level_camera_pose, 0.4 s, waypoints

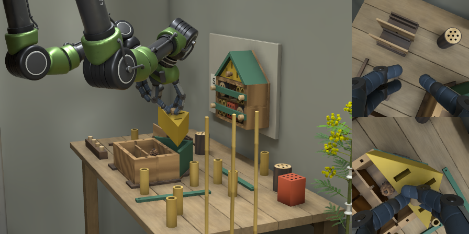R -18 361 1723, 16 97 16, 98 -15 -11, 0, tips 0 -8 143, 12 -3 140, -12 17 147. L -76 359 1919, 27 93 27, 67 2 -74, 23, tips 0 21 145, 12 -19 146, -12 -19 146. Base. Camera 555, 0 22 98, 100 1 0
R496590681516597516598485489000t500500500i500500500m500500500 L481590730527593527567502426023t500500500i500500500m500500500 B500500500

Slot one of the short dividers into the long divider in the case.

R495595683508600500599492487000t500520489i500491494m500467482 L484593737515597520587496451023t500499500m500499500
